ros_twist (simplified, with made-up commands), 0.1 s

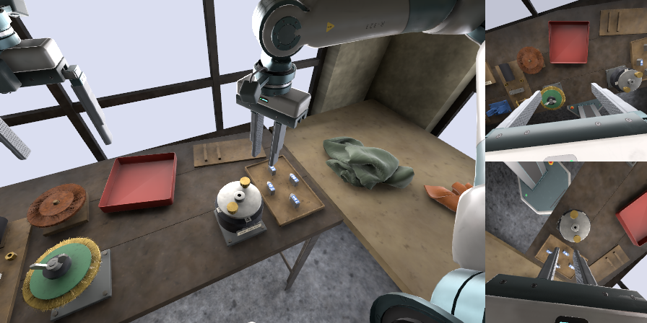R 461 -177 1041, 1 1 -100, 82 57 1, 36. L 519 199 1123, 0 0 -100, 0 -100 0, 128. Base. Camera 133 -23 1388, 67 -20 -72, -29 -96 0

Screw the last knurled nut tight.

right_twist: {linear: {x: -0.009, y: -0.033, z: 0.017}, angular: {x: 0.03, y: 0.03, z: 0.15}}
right_gripper: {position: 0.036}
left_twist: {linear: {x: 0.000, y: -0.004, z: 0.001}, angular: {x: 0.00, y: 0.00, z: 0.00}}
left_gripper: {position: 0.128}
cmd_vel: {linear: {x: 0.000, y: 0.000}, angular: {z: 0.00}}
